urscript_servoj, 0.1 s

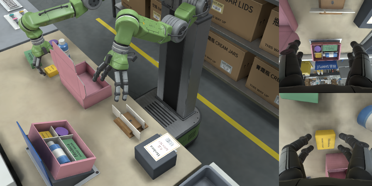R joints 6 30 31 29 49 -117 -147, 612 -210 36, -8 17 -98, -100 -3 8, 71, tips 18 -44 147, 18 44 147, -18 44 147, -18 -44 147. L joints 9 -20 79 66 43 -124 -56, 561 270 223, 42 6 -90, 0 100 7, 126, tips 18 74 147, 18 -74 147, -18 -74 147, -18 74 147. Torso joints 733. Base. Camera 961 962 977, -44 -56 -70, -78 62 0
servoj([0.1006, 0.5244, 0.5368, 0.5011, 0.8465, -2.0397, -2.5714]) # right
rq_move(110) # right
set_thumb([0.018, -0.044, 0.147]) # right
set_index([0.018, 0.044, 0.147]) # right
set_middle([-0.018, 0.044, 0.147]) # right
set_ring([-0.018, -0.044, 0.147]) # right
servoj([0.1504, -0.3441, 1.3714, 1.1594, 0.7580, -2.1672, -0.9816]) # left
rq_move(0) # left
set_thumb([0.018, 0.074, 0.147]) # left
set_index([0.018, -0.074, 0.147]) # left
set_middle([-0.018, -0.074, 0.147]) # left
set_ring([-0.018, 0.074, 0.147]) # left
set_torso([0.733])
set_base([0.000, 0.000, 0.0000])

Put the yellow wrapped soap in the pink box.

servoj([0.0968, 0.5307, 0.5004, 0.5057, 0.8213, -1.9928, -2.5977]) # right
rq_move(109) # right
servoj([0.1507, -0.3449, 1.3718, 1.1602, 0.7584, -2.1675, -0.9816]) # left
set_base([0.000, 0.000, -0.0002])
